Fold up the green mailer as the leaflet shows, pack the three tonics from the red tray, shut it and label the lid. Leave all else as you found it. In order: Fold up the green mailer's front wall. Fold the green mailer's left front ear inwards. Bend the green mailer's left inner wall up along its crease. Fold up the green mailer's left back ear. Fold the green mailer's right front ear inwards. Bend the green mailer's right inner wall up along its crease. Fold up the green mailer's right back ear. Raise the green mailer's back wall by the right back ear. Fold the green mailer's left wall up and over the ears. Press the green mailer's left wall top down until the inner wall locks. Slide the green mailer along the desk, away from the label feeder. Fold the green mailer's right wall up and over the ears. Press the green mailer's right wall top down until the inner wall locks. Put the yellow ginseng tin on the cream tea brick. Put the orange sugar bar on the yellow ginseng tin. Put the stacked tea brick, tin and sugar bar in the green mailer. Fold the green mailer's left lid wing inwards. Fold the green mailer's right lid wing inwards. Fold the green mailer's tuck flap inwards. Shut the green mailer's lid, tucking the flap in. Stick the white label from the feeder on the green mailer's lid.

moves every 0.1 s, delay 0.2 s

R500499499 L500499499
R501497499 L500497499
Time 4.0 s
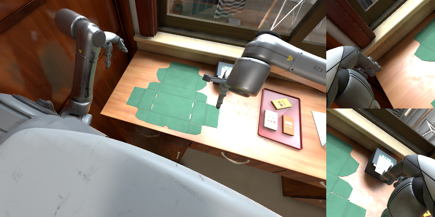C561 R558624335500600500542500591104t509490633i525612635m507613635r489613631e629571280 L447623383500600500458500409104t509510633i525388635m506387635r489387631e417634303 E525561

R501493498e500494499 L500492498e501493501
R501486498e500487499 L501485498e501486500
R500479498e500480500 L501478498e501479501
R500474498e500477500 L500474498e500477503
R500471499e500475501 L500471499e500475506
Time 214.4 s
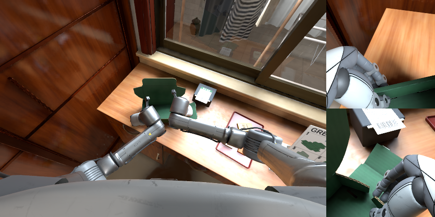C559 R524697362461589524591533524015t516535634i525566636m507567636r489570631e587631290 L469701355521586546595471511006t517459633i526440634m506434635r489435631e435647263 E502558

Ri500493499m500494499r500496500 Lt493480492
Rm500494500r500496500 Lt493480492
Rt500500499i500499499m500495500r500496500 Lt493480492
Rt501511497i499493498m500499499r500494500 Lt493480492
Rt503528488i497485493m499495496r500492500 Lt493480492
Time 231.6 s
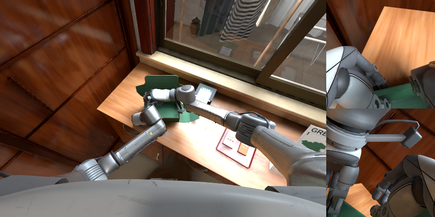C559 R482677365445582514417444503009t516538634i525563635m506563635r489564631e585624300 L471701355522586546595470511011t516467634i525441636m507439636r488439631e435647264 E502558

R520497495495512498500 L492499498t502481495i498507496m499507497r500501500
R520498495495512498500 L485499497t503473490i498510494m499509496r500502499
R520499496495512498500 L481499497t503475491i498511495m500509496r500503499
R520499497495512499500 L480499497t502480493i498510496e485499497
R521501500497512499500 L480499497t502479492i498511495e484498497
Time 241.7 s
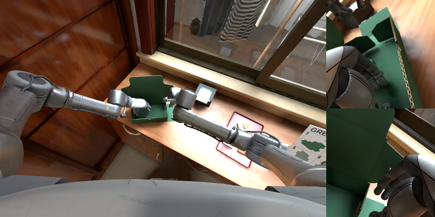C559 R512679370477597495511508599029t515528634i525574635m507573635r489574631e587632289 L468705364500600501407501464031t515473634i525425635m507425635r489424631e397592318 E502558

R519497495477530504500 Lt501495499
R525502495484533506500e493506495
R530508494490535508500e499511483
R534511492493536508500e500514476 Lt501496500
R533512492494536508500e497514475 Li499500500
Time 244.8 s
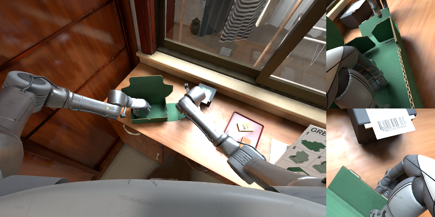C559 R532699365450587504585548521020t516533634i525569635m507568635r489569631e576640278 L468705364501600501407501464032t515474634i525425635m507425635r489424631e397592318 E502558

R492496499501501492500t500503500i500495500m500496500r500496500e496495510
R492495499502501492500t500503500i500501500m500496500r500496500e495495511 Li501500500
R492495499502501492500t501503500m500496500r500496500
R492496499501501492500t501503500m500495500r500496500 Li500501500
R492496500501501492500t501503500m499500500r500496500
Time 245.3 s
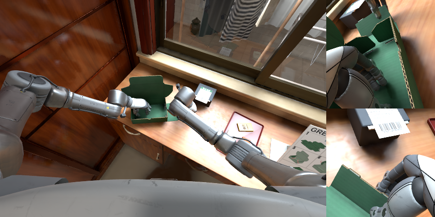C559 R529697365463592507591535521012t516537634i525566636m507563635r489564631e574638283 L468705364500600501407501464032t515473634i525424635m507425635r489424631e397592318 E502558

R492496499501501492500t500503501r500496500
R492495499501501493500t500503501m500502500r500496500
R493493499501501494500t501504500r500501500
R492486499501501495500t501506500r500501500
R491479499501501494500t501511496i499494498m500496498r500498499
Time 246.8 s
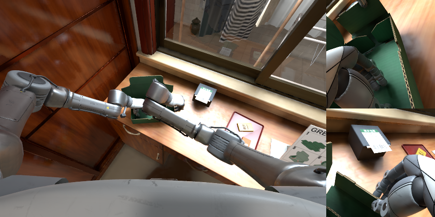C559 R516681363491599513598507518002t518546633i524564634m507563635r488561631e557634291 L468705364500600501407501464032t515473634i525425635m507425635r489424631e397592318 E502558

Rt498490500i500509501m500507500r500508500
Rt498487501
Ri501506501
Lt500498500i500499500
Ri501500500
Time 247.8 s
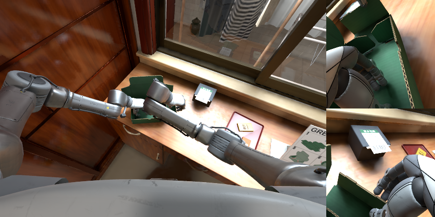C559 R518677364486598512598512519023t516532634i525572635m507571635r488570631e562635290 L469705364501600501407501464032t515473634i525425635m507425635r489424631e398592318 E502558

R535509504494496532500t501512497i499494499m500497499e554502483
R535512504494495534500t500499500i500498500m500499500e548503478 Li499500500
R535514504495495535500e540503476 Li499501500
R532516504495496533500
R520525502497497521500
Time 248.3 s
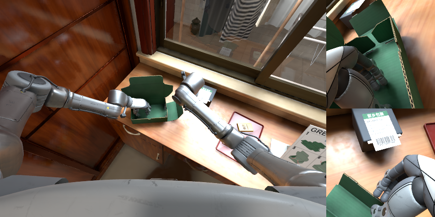C559 R531679365439579500577560521014t517538633i524568635m507568635r488569631e585637280 L468705364500600501407501464033t514474634i525424635m507425635r489424631e397592318 E502558

R508536501
R499541500
R497540499500501500500
R498526499
R500511499
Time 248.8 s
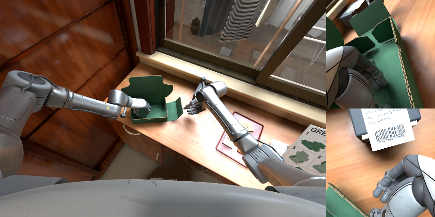C559 R537694366421561494559578521019t516533634i525568635m507568635r488569631e587638277 L468705364500600501407501464033t515474634i525425635m507425635r489424631e397592318 E502558

Lt500498500
hold
Lt500497500
hold
R499501500
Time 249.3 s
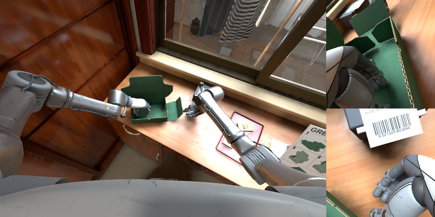C559 R537698366421561495559578521019t516533634i525568635m507568635r488569631e586639276 L468705364500600501407501464032t515474634i525425635m507425635r489424631e397592318 E502558

hold
R499500500
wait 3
R490497500500500503500t499496500i500504500m500504500r500504500
R480494500499499506500t500498500i500502500m500502500r500502500
R475492501499499507500t499495500i500505500m500505500r500505500
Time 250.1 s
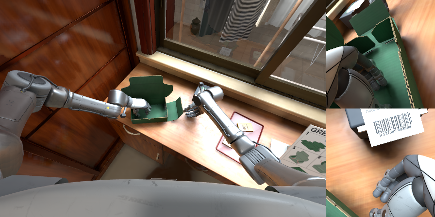C559 R536698366421561495559578521019t516533634i525568635m507568635r488569631e585639276 L468705364500600501407501464032t515474634i525425635m507425635r489424631e397592318 E502558

R476491501499499507500t500498500i500501500m500501500r500501500
R476489501499499508500t499494500i500505500m500505500r500504500e493499506
R478489500499499507500t498491500i500507500m500507500r500507500
R479489500t498486500i500510500m500510500r500510500
R480490500t499493500i500501500m500501500r500501500
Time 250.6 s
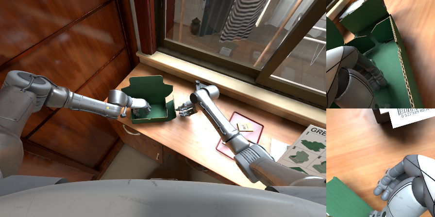C559 R522693366413549493547586520032t515527634i525575635m507575635r488575632e581639278 L468705364500600501407501464032t515474634i525425635m507425635r489424631e397592318 E502558

R479491500500500498500t499494500i500501500m500501500r501501500
R479494499501500495500t499495500i500501500m500501500r501501500
R479497498501501493500t499492500i500507500m500507500r500507500e493498507
R479500498501502491500t499496500i500504500m500503500r500503500e498495511
R482504498502502489500t499496500i500505500m500504500r500504500e500493513
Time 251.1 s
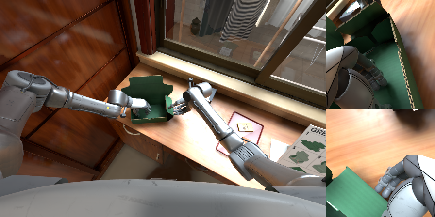C559 R512689365416553493551583521051t513515634i525582635m507581636r489582632e576639280 L468705364500600501407501464032t515474634i525425635m507425635r489424631e397592318 E502558

R484506498503501488500t500502500i500501500m500498500r500498500e497494513
R487507497505502486500m500499500e493497508
R490506497507503485500t501511500i500495500m500497500r500494500
R493505497509503485500t501511500
R495506497511504485500t501509499m500497499
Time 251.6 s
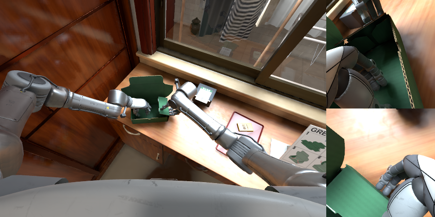C559 R505692364428570500568570523056t512513634i525586635m507584636r489582632e573637285 L468705364500600501407500464032t515474634i525425635m507425635r489424631e397592318 E502558

R497507497512504486500t500507499i499495499m500496499r500497500
R498507497512504487500t500506499i499495499m500496499r500497500
R499507498511505488500t499505500
R499507498511505489500t499505500i500497500
R499506498511506489500t499505499i500497500r500498500
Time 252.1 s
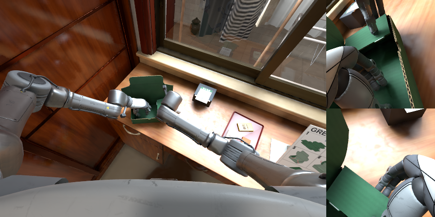C559 R504695364448583520584545530042t514521634i524580635m507578634r489576632e568640282 L468705364500600501407501464032t515473634i525425635m507425635r489424631e397592318 E502558

R500506498511507488500t499505499i500497500m500498500r500498500
R501505498510507488500t500505499r500498500e485500500 Lt500498501
R502505498510507489500t500504500i500498500r500498500
R502504498509507490500t500504500i500498500m500498500
R502504498508507490500t500504500r500498500
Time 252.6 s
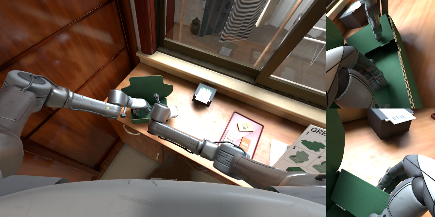C559 R505697364469586540594521527034t515526633i524576635m507576634r489574632e561641280 L468705364501600501407501464032t515473634i525425635m507425635r489424631e398592318 E502558

R502504499507505493500t500504500i500498500m500498500
R503503500505503497500t500504499i500498500m500498500r500498500
R504503500504502499500t500504499r500498500 Lt500499500
R503502500503501500500t500505499i500498500m500498500
R503502500503501500500t500505499
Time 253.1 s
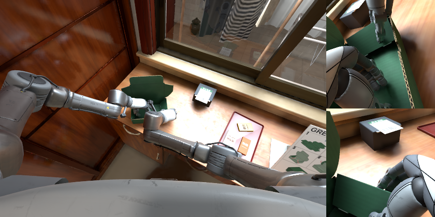C559 R505698364482583553598508520030t515527633i524573635m507573634r489571631e556641279 L469705364501600501407501464031t515473635i525425635m507425635r489424631e398592319 E502558

R503502500504501499500t500505500r500499500 Lt500499500
R504502499504501499500t500505500i500499500m500499500r500499500
R504502499503501499500t500506499i500499500
R504503500t500508499i500497500m500498500r500498500
R503504501t501510498i500497499m500497500 Lt500500501
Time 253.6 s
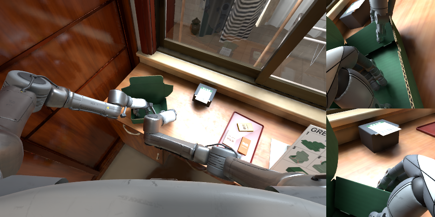C559 R506698364483579559598506520028t515527634i524571635m507572634r489569631e556641278 L469705364501600501407501464031t515473634i525425635m507425635r489424631e398592318 E502558

R503504501t501511498i500496499
Rt501511497i500496499m500497499r500498500
Rt501512498
R501500500500500500500t501513497i500496499m500497499 L501500500500500500500
Rt501514497i499495499
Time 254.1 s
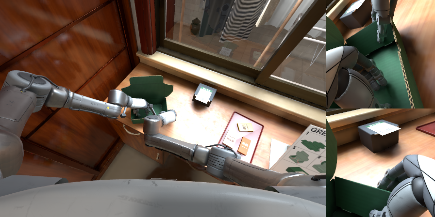C559 R506699364484578560598506520021t515531633i524567634m507568634r489567631e555641278 L469705364501600501407501464032t515473634i525425635m507425635r489424631e398592319 E502558

Rt501514496i499493498m500496500r500496499 Lt500502500
Rt501515496i499491498m499495499
Rt501516495
Rt501518494i499490497m499495498
Rt501519494i499490497m500494498r500496499
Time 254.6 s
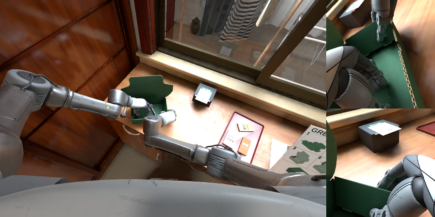C559 R505699363484578560598506520018t516533633i524567634m506567634r489566632e555641277 L469705364500600500407500464032t515473634i525425635m507425635r489424631e397592317 E502558

R502501499t501520493i499489496 L500502497
R503503499t501521493i499489496m500494498 L499508494500499498500t500501500
R503504499500501500500t502523492i498488496m500494498r500496498 L499511492501499497500
R502505499t502524492 L499512492
R502505499t502525491i498488496m500494498 Lt499503501
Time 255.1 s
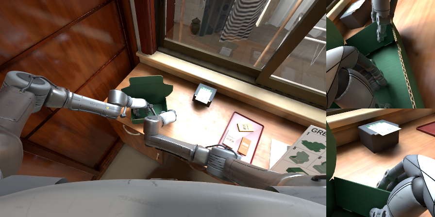C559 R506700363484578560598505520016t516533633i525565634m506565634r489564631e555642277 L468705364502600501407502463031t515472634i525425635m507425635r489424631e396594316 E502558

R502505500499500500500t502526491i498487496m499493498
Rt502527490i498486495 Lt499505502
Rt502528489i498486495m499492497 Lt499506501
Rt502528488i499485494 Lt499500501i500502500m500502500
Rt502529488m500492497 Lt500495499i500505499m500503499
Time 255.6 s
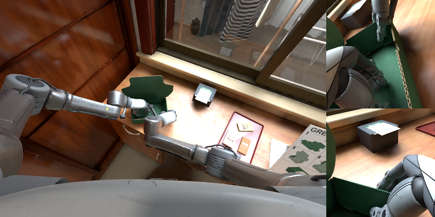C559 R506700364484578560598505519013t516535633i524564634m506564634r489564630e555642278 L468705364502600502407502463029t515471633i525425635m507425635r489424631e396594317 E502558

Rt502530488i498484494 Lt500490499i500507499m500504499
Rt502530487i497484494m500492497 Lt500491499
Rt502531487i497483494m500491497 Lt500494500i500502500m500501500
Rt502532486i497482493 Lt499506502i500497501m500499501
Rt502533485m499491496 L503499496t499503502i500500501m500502501r500504500
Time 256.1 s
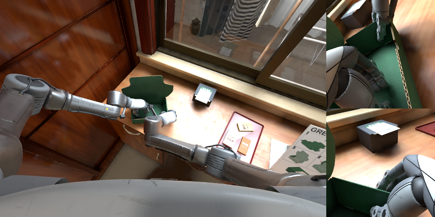C559 R506700364485578560598505519012t516536633i525564634m507564634r489563630e555642278 L468705364501600502407502463021t516468632i525432634m507429634r489424631e396594317 E502558

Rt502529488i498485494m499492497r500498500 L503482496t500501502i500502501m500504501r500505500
Rt501525490i499487495m499494497r500499500 L501465498t500498501i500504500m500505500r500505500
Rt500523491i499489496m500495498 L500454498t501495500i500505500m500506500r500505500
Rt500521492i499490496 L508457502502503491500t501494500i500505500m500506500r500505500
Rt500519493m500495499 L521464509505507480500t501495500i500505500m500505500r500505500
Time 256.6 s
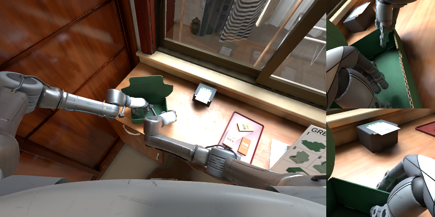C559 R506700363484579560598505519011t516536633i524563634m507563633r489563631e555642277 L468696362503600502407503463020t515469634i525433635m507432636r489429631e390586315 E502558

Rt499518494i499491497m499496499 L531471516507511470500t501495500i500505500m500506500r500505500
Rt499518494 L536474519509513465500t501495500i500505500m500506500r500505500
Rt499517494 L541484516508511470500t501495500i500505500m500506500r500505500
Rt499517494 L546498511505507481500t501496500i500505500m500505500r500505500
Rt499517494i498491497r500500501 L548509507503503490500t501495500r500505500
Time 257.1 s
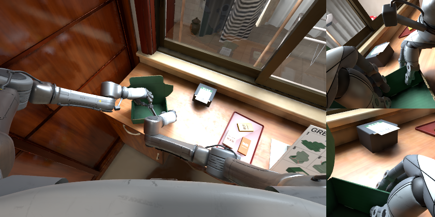C559 R506700363485579560598505519012t516536633i525564634m506563634r489563631e555642277 L482679369545589509413545480004t517461634i525441636m507441636r489437631e394591316 E502558

Rt499516494 L545515504t501496500r500505500
Rt499516494i499492497 L532517502t500499499i500502499m500501499
Rt498516494r500498499 L517516501t501492497i499506498m500503498
Rt498516495r500497499 L505512500t502484494i498510496m499505497
Rt498516495 Lt501485495i498508497m499504498
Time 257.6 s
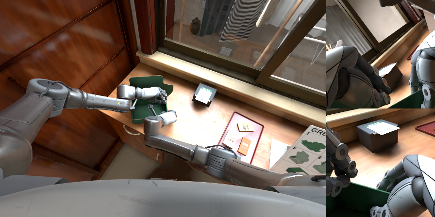C559 R506700363484579560598505519012t516535633i524563634m506563634r489564632e555642277 L503685373556582510419557486000t517457634i525445636m507446635r489444631e410603318 E502558

Rt498516495r500499500 Lt500495499i499503499m500501500
Rt498516495 Lt500499499i499502499m500499500
Rt498516495r500498500
Rt498516495
Rt498516495 Li500502499
Rt498516495r500497499 L501499498
